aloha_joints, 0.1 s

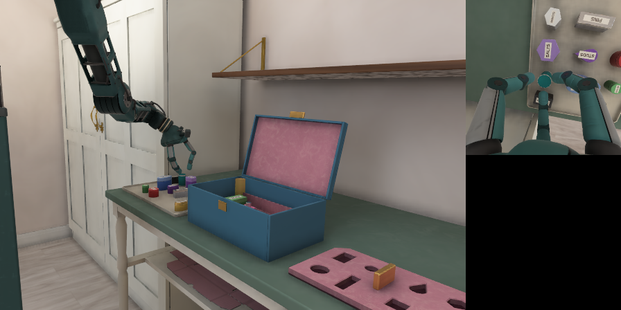R joints -48 28 58 -54 -75 -106, 490 262 73, 18 -22 -96, -92 32 -24, 35, tips 0 -26 152, 22 13 152, -22 13 153. Torso joints 719. Base. Camera -109 -907 349, 57 80 -17, 82 -58 2
[-0.834, 0.496, 1.010, -0.948, -1.317, -1.849, 0.23, 0.000, -0.026, 0.152, 0.022, 0.013, 0.152, -0.022, 0.013, 0.153, 0.719, 0.000, 0.000, 0.000]

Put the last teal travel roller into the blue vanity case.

[-0.832, 0.512, 0.909, -0.964, -1.263, -1.773, 0.25, 0.000, -0.027, 0.152, 0.023, 0.013, 0.152, -0.024, 0.014, 0.153, 0.719, 0.000, 0.000, 0.001]
